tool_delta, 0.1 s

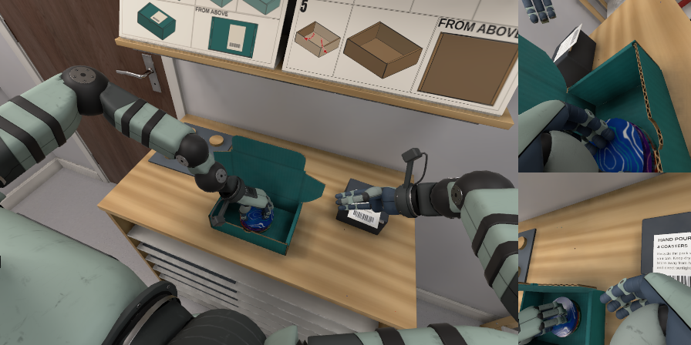R 193 459 328, -96 29 4, 26 75 62, 64, tips 12 1 104, 17 77 105, 3 77 105, -10 78 102. L 4 602 370, 1 100 1, -98 1 -19, 36, tips 12 -14 105, 17 -62 105, 3 -64 105, -11 -65 102. Base. Camera 645, 2 75 66, 100 -2 0

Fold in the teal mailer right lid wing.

R505501498502509516501i500500500m500500500r500500500 L500502509500500500499t501498500i501497500m500500500r500500500 B500500500
